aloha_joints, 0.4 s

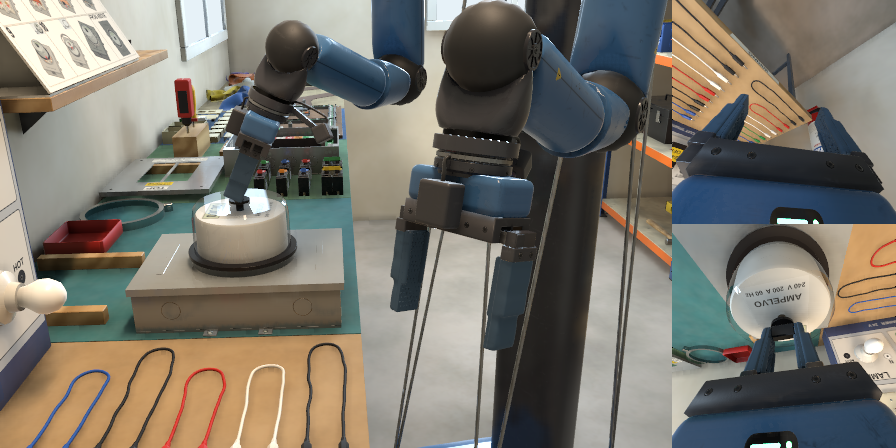R joints -16 -10 121 -21 -96 51, 424 -198 186, 33 -27 -91, 65 76 0, 30. L joints 11 9 106 0 -101 -11, 524 306 203, 24 5 -97, -1 100 5, 94. Torso joints 845. Base. Camera 918 635 475, -60 -72 -35, -76 64 -3
[0.198, 0.166, 1.844, -0.001, -1.761, -0.198, 1.00, -0.280, -0.172, 2.118, -0.360, -1.683, 0.893, 0.31, 0.845, 0.000, 0.000, 0.000]

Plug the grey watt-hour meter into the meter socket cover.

[0.194, 0.176, 1.829, -0.003, -1.760, -0.195, 1.00, -0.263, -0.166, 2.062, -0.347, -1.642, 0.894, 0.00, 0.844, 0.000, 0.000, 0.000]
